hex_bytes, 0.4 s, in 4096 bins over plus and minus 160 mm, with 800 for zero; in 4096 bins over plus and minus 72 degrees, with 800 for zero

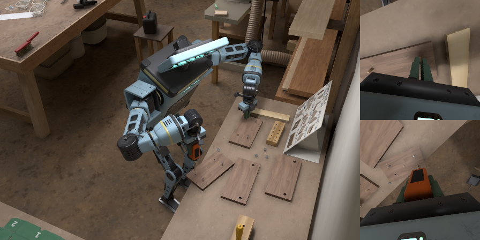R 4 1295 1182, 0 100 0, -82 0 -57, 42. L 336 1486 1619, 0 100 0, 81 0 58, 6. Base. Camera 2312, -3 68 73, 100 5 0

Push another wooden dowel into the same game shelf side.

800800800800800800B5D8007FE7F8800800800D7E800800800
